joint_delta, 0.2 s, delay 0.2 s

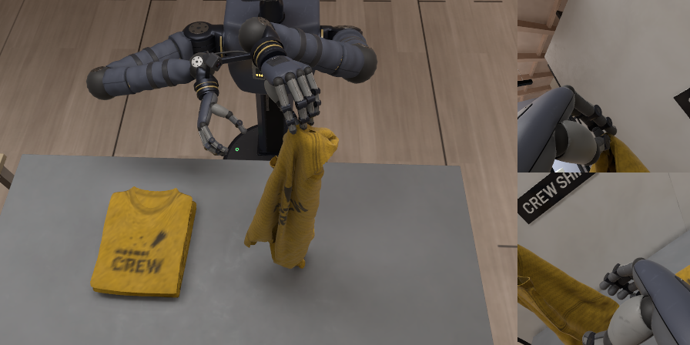R joints 100 53 -68 140 -133 81 -29, 479 -83 1231, 54 77 -34, 82 -57 0, 60, tips 15 10 125, 21 84 125, 4 84 125, -12 85 122, -28 87 109. L joints 126 3 -70 59 16 -91 55, 638 69 1531, 79 37 -50, -45 -21 -87, 0, tips 12 -43 123, 24 -52 126, 4 -56 125, -12 -49 122, -28 -50 109. Torso joints 655. Base. Camera 1087 54 2179, -48 -6 -88, -5 100 -4

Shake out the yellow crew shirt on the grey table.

R504399443482420588574501t500500500i500500500m500501500r500500500 L501499500498500501499500t507474487i496517492m500507497r500499500l500500500
